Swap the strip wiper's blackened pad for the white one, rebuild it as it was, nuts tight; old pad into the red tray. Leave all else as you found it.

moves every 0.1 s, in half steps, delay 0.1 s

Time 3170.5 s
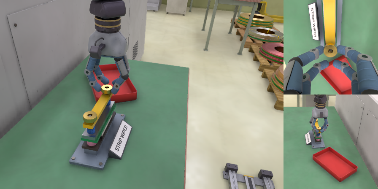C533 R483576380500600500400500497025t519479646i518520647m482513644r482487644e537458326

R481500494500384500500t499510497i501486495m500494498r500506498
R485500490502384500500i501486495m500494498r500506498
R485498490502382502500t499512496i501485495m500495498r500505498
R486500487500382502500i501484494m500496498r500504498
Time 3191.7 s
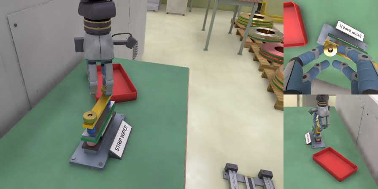C533 R479576374500600500536500407025t519479647i518521646m482511644r482489644e535457323

R503500494500460500500t500507498i501492498m500501501r500499501
Rt500506498i501494498m500503501r500497501
Ri501494498
Ri501494498
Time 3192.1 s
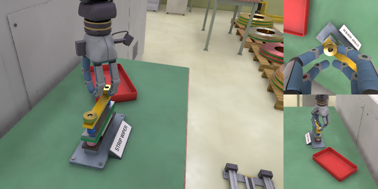C533 R480576373500600500558500418025t519479647i518520646m482512645r482488645e536457322

Rt500505499i501495499r500500499
R500500500500506500500t500502500i500498500m500499500r500501500
R500500502500514500500t500499500i500501500
R498500504500528500500m500501500r500499501
R497500506500544500500t500499499i500501500
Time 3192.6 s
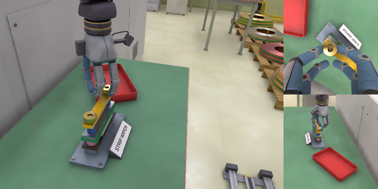C533 R479576373500600500554500416026t519478647i518521647m482512645r482488644e536457322

R497500510500574500500i500501500m500502500r500498500
R498500514498600500500t500497500i500503500m500504500r500496500
R500500518498612500500t500493500i500507500m500510501r500490501
R502500518498614500500m500513501r500487501
